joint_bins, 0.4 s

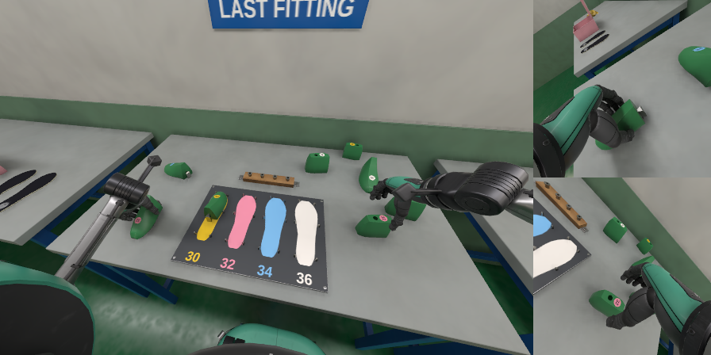R joints 45 74 -48 128 53 -63 41, 448 -228 963, -1 0 -100, 98 22 -1, 80, tips 15 -1 125, 21 94 126, 4 94 126, -13 95 121, -28 96 107. L joints -11 35 15 123 1 -98 89, 376 470 883, 21 -1 -98, -7 -100 0, 44, tips 16 -17 124, 21 -75 125, 4 -77 125, -13 -76 121, -28 -73 109. Torso joints 296. Base. Camera 116 17 1355, 70 15 -69, 19 -98 -1

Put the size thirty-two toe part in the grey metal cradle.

128 128 128 128 128 128 128 213 128 128 128 128 128 128 128 128 128 128 128 128 128 128 128 137 143 140 147 159 122 94 78 128 128 128 128 128 128 128 128 128 128 128 128 128 128 128 128 128 128 128
